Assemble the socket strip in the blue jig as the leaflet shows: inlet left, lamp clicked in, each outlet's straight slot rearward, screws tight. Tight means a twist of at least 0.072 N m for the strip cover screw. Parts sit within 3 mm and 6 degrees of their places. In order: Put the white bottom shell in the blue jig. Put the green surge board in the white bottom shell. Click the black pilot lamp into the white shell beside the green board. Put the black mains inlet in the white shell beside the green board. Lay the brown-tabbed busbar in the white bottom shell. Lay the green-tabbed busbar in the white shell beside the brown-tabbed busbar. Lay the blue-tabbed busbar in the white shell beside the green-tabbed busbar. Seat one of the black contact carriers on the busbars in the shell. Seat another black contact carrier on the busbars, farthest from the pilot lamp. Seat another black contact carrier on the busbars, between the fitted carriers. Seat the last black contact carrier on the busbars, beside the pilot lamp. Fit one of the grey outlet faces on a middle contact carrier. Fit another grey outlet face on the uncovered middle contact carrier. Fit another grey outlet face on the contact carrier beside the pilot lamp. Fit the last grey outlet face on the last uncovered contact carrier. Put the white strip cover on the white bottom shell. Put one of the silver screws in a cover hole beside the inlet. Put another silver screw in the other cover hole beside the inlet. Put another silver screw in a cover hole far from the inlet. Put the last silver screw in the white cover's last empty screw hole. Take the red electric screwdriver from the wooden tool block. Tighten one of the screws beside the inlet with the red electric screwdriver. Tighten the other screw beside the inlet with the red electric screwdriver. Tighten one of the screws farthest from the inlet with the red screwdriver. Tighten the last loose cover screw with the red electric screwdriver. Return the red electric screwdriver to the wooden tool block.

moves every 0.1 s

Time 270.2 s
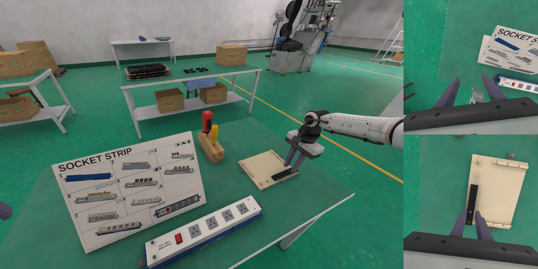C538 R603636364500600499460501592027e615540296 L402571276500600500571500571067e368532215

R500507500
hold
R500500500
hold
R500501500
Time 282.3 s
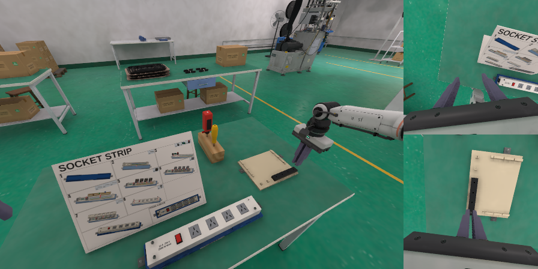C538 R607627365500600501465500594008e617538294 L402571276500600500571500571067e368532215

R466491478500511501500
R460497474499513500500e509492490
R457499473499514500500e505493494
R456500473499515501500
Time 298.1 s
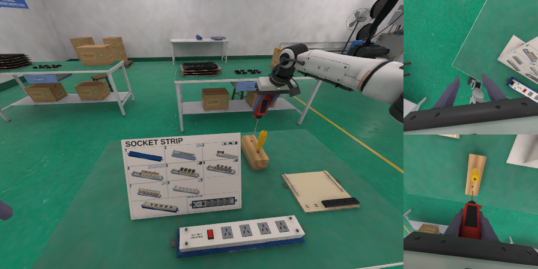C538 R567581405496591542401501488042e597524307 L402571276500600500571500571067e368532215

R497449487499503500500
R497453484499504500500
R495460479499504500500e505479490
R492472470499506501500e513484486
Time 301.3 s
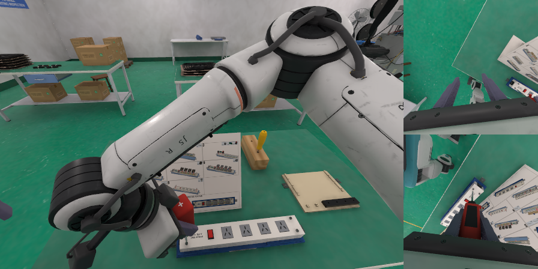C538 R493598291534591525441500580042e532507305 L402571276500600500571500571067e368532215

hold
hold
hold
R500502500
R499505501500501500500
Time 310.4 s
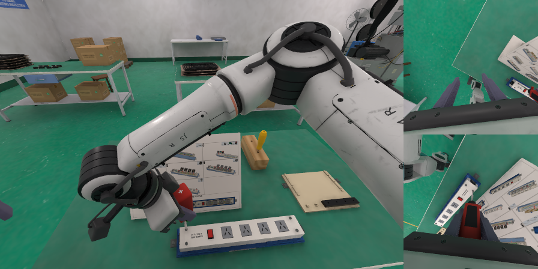C538 R491602301534591525441500581042e533511307 L402572276500600500571500571067e368532215

R501508500
hold
hold
hold
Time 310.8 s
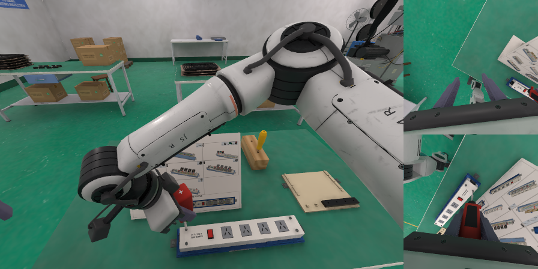C538 R491602301534590525441500581042e533511307 L402571276500600500571500571067e368532215

hold
hold
hold
hold
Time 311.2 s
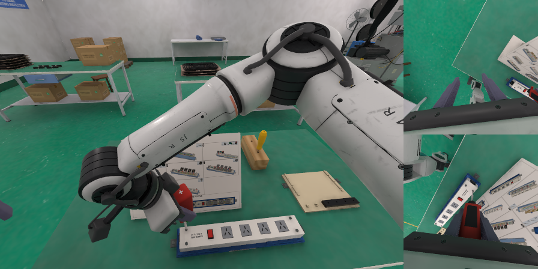C538 R491602301534590525441500581042e533511307 L402571276500600500571500571067e368532215

R501507501
hold
hold
R500507500
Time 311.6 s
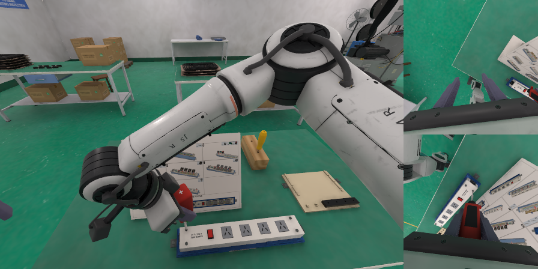C538 R491602301534591525441500581042e533511307 L402571276500600500571500571067e368532215

hold
R501507500
hold
hold
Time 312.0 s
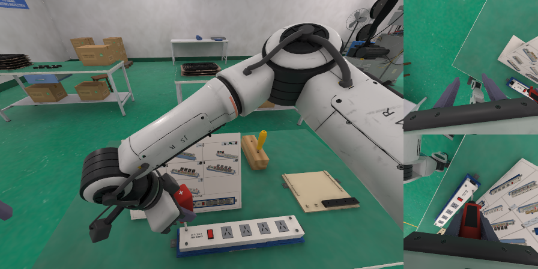C538 R491603301534591525441500581042e533511307 L402571276500600500571500571067e368532215

hold
hold
R501506501499501500500
hold
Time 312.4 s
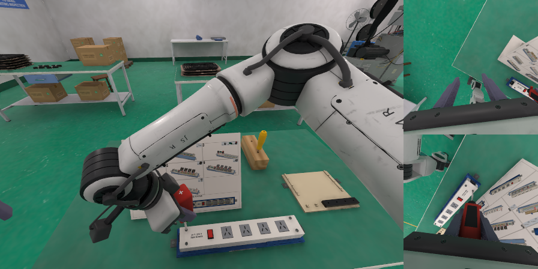C538 R491603301534591525440500580042e533511307 L402571276500600500571500571067e368532215

hold
R501506500
hold
hold
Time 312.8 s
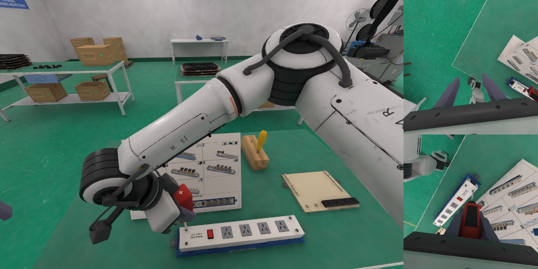C538 R491603301534590526439500579042e533511307 L402571276500600500571500571067e368532215

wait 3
R501505500
R500503500
R500501500
R500499499499500501500
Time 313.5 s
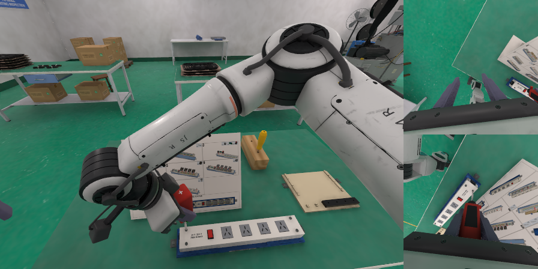C538 R491603301534591525440500580042e533511307 L402571276500600500571500571067e368532215

R500498500500497501500
R499498500500494500500
R498497500500493500500
R499496500500493500500
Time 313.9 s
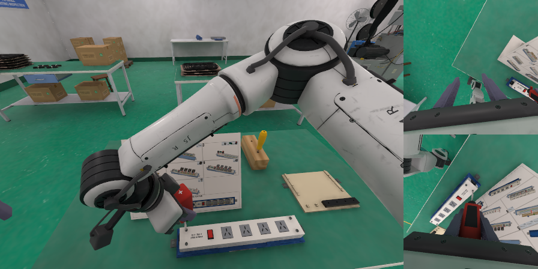C538 R491602301531591528433500574042e534510307 L402571276500600500571500571067e368532215

R500493500
R500490500
R500489500
R500490500
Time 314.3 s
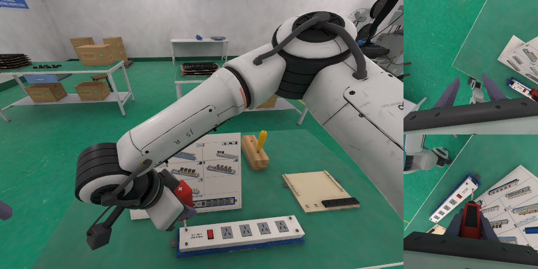C538 R491599301530591529431500573042e535508306 L402571276500600500571500571067e368532215

R500494500
hold
hold
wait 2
R508499500500502500500
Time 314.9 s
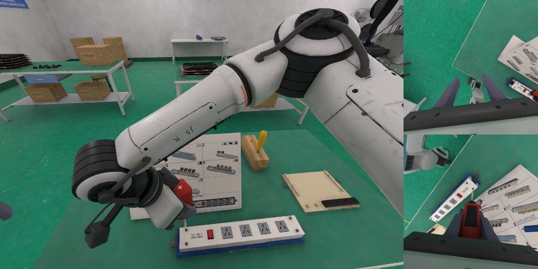C538 R491597301531591529431500573042e535508306 L402571276500600500571500571067e368532215

R518499501499505501500e516495503
R532500503499509502500e530493506
R545500503499513501500e541494508
R551499503499515501500e547495506
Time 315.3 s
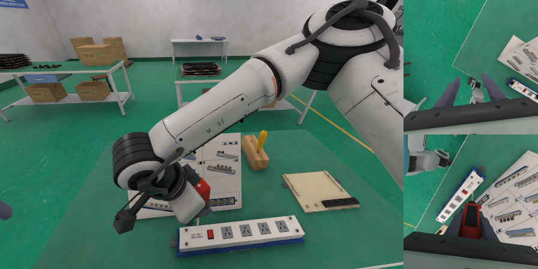C538 R504597302532592524441499581042e548506309 L402571276500600500571500571067e368532215

R553499503499516501500e551497503
R554499503499516500500e553498500
R555499504499516500500e554500496
R555499504499516499500e555501492
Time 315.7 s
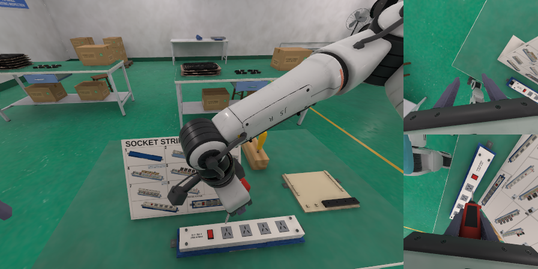C538 R528597304535593514462500593042e572505309 L402571276500600500571500571067e368532215

R555499503499516499500e554503488
R554499503500516499500e554506483
R554499504500516498500e553508480
R555499504500516497500e550510476
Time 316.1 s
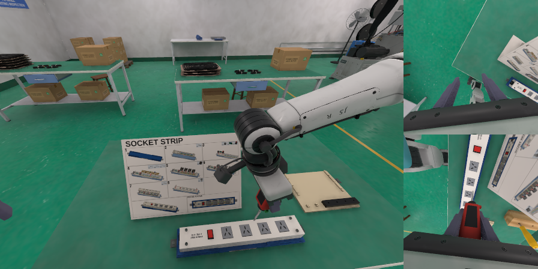C538 R552598305537593504486501599042e596508302 L402571276500600500571500571067e368532215

R555499504500515497500e548512472
R552498504500515497500e544515471
R548498504501514497500e537517472
R537499503501510497500e527518479
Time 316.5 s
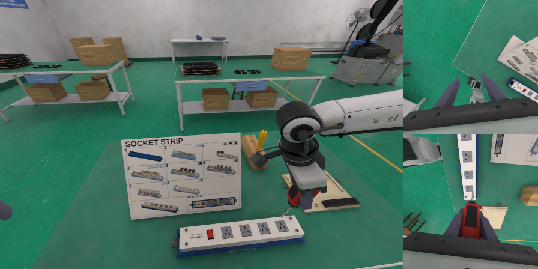C538 R574598307540592496509501600042e616515289 L402571276500600500571500571067e368532215

R524499502500506497500e518517487
R512498502500503498500
hold
hold
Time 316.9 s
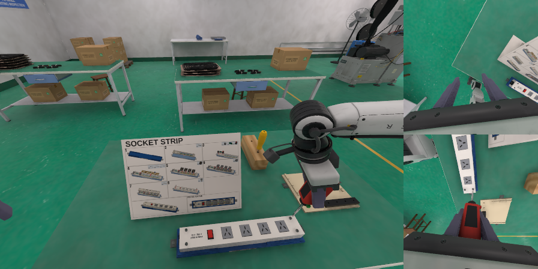C538 R581597308541591493515500599042e621520286 L402571276500600500571500571067e368532215

hold
R500502500
R499505500
R499506500500501499500
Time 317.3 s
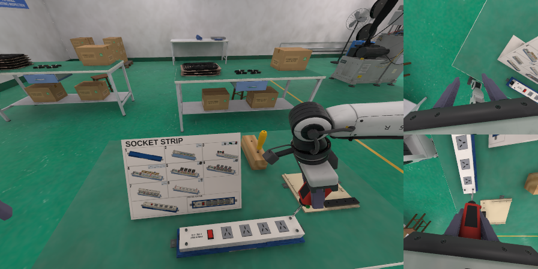C538 R581599308541591493515501599042e621520286 L402571276500600500571500571067e368532215

R499506500
R500506500
R500506500
R500506500
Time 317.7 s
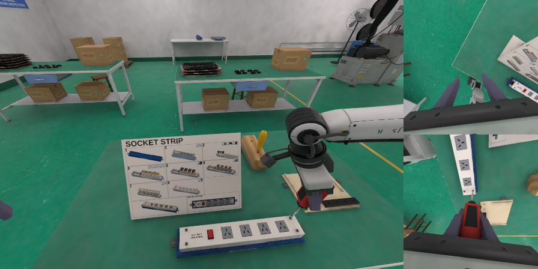C538 R581601308542591493515500599042e620520287 L402571276500600500571500571067e368532215

R500507500
R501508500
hold
R501508500500500501500
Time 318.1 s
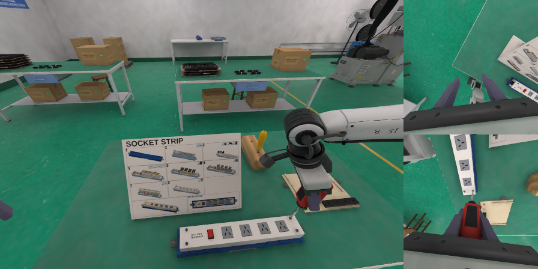C538 R581602308542590493515500599042e620520288 L402572276500600500571500571067e368532215

hold
R501509500
hold
hold
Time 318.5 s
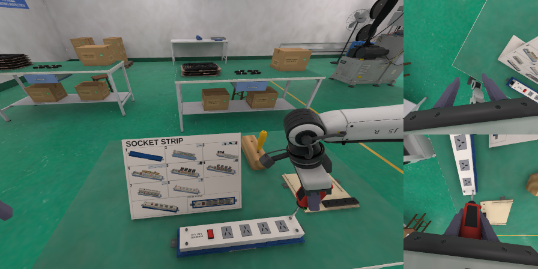C538 R580602308543590493515500599042e620520289 L402572276500600500571500571067e368532215

hold
hold
hold
hold
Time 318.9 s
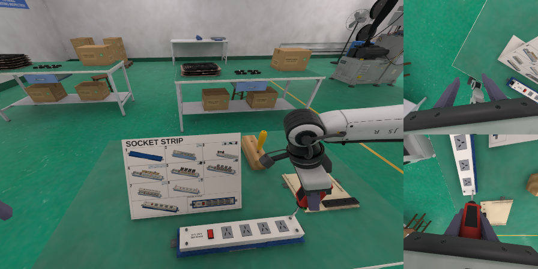C538 R580602308542590493515500599042e620520289 L402572276500600500571500571067e368532215

hold
R501508500
hold
hold
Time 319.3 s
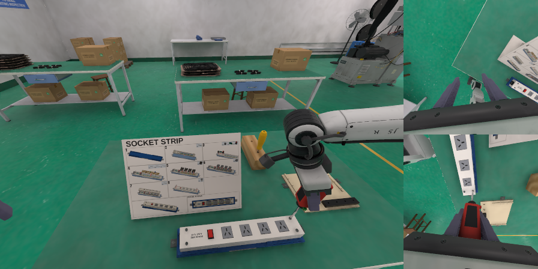C538 R580602308542590493515500599042e620520289 L402572276500600500571500571067e368532215

R501508500
hold
hold
Re503508499
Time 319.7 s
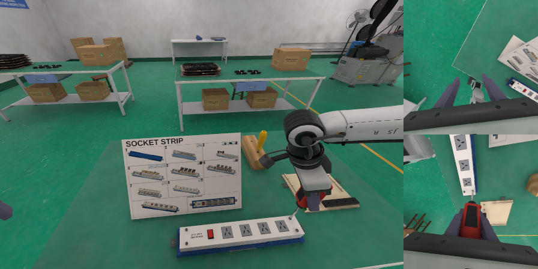C538 R580602308542590493515500599042e620520289 L402572276500600500571500571067e368532215

hold
R501508500
hold
hold
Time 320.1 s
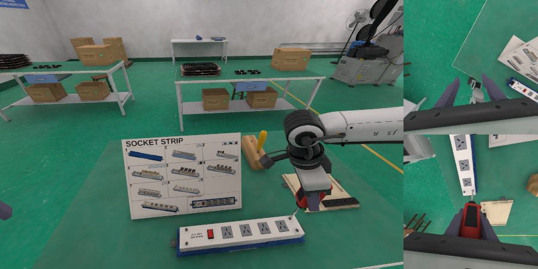C538 R580602308542590493515500599042e620522289 L402571276500600500571500571067e368532215

hold
hold
hold
hold
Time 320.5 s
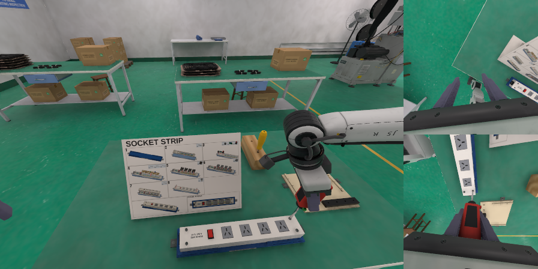C538 R580603308542590494514500599042e620522289 L402571276500600500571500571067e368532215

hold
hold
hold
hold
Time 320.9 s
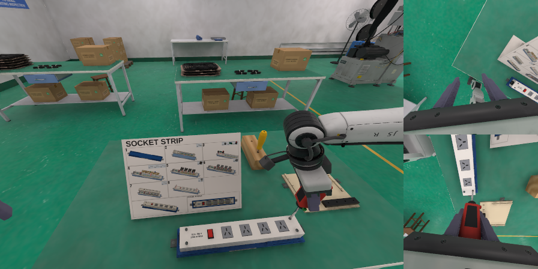C538 R580603308543590494513500599042e620522288 L402571276500600500571500571067e368532215

R501507499
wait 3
R501505500
R500503500
R500501500
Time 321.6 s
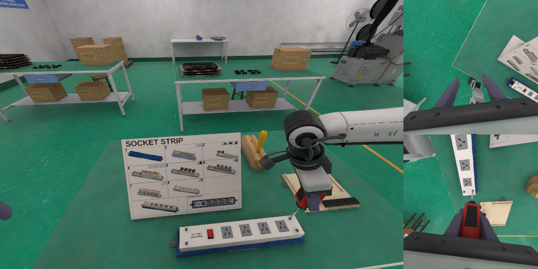C538 R580602308542590494513500599042e620522288 L402571276500600500571500571067e368532215

R499499500500501501500
R499499500500497501500
R499498501500494501500
R499497501500493500500
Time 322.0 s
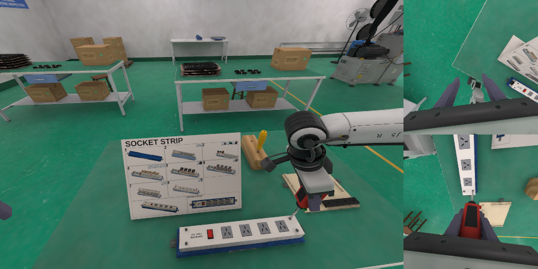C538 R580602308543590496508500600042e620522288 L402571276500600500571500571067e368532215

R499496501500493500500
R500493500
R500490500
R500489500
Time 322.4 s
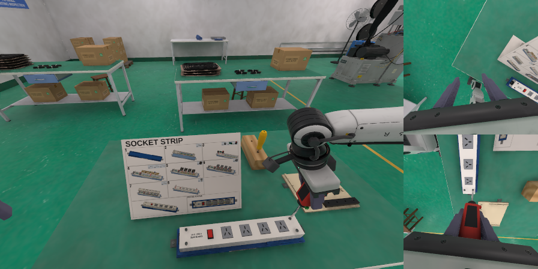C538 R580599308542591499503500600042e621522287 L402571276500600500571500571067e368532215

R500490500
hold
R500498500
hold
hold
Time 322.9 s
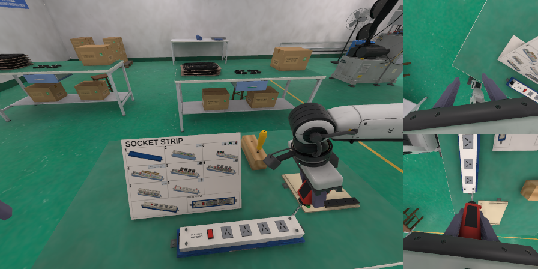C538 R580597308543590498503500600042e621521286 L402571276500600500571500571067e368532215

R500499495500501500500
R501499490500503500500
R502499484500506501500
R503500480500507501500
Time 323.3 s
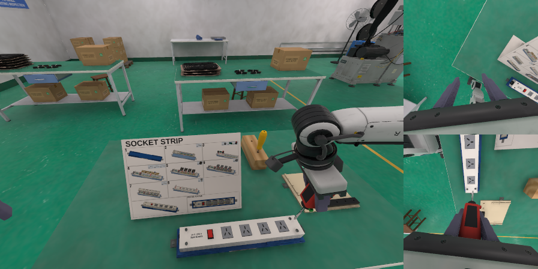C538 R581597304542591497508500600042e623522284 L402571276500600500571500571067e368532215

R503500482500506500500
R502499487500505499500
R500499494
hold
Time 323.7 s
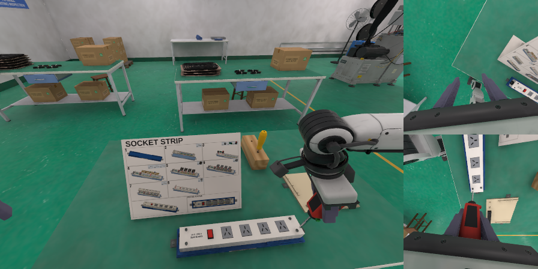C538 R582597298542591494515500599042e625524283 L402571276500600500571500571067e368532215

hold
hold
R500502499500500501500
R500505499
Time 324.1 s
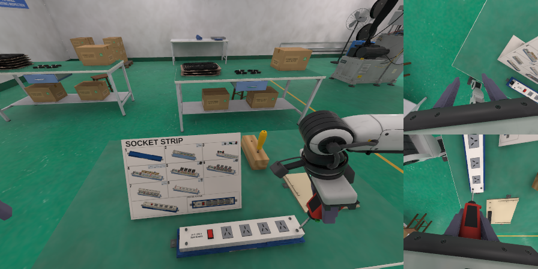C538 R582598298541591494515500599042e625524282 L402571276500600500571500571067e368532215

R499506499
R499506499500501500500
R500506499
R500506500
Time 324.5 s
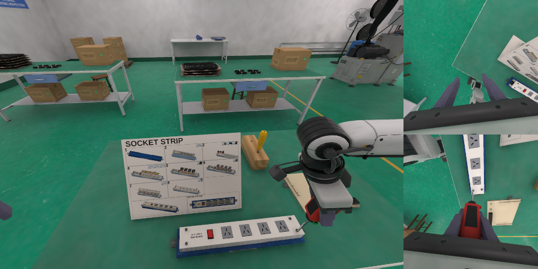C538 R582601298541591493516500599042e625525283 L402571276500600500571500571067e368532215

R500506500
R499507500
R500508500
hold
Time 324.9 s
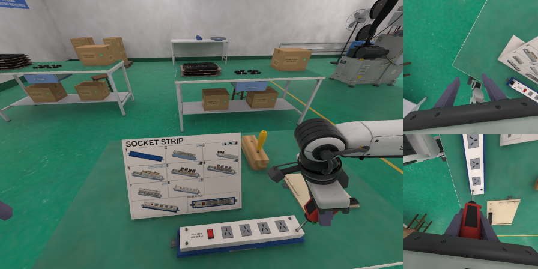C538 R582601299542591494515500599042e625525284 L402572276500600500571500571067e368532215

hold
hold
hold
hold
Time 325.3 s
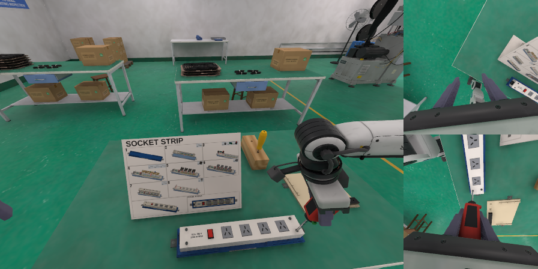C538 R582602299542591494515500599042e625525284 L402572276500600500571500571067e368532215

R500508500
hold
hold
R501508499
